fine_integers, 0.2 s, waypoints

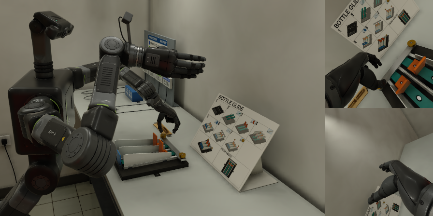R 471 -244 547, 83 54 -11, 54 -84 -8, 96, tips 15 -12 123, 21 106 124, 4 106 125, -13 107 122, -28 104 102. L 488 199 106, 0 0 -100, -99 10 0, 46, tips 15 -16 124, 24 -77 125, 6 -77 125, -10 -40 66, -22 -39 59. Base. Camera 275 -1138 721, 13 93 -35, 99 -13 2
47069,-24418,54664,-20012,-5039,-17486,9600,1495,-1204,12306,2111,10565,12424,395,10634,12532,-1254,10669,12162,-2815,10436,10223,48820,19861,10591,21056,-23284,-61,4557,1528,-1637,12450,2402,-7671,12526,643,-7717,12549,-996,-4036,6608,-2167,-3929,5923,0,0,0

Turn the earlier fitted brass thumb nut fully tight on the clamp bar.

47096,-24503,54631,-19985,-5061,-17522,9600,1492,-1200,12307,2112,10562,12425,393,10631,12533,-1256,10666,12164,-2816,10434,10224,50211,13833,12293,25811,-17890,-101,4558,1538,-1616,12450,2400,-7680,12524,637,-7694,12544,-1000,-4064,6587,-2147,-3931,5931,-28,-37,-1
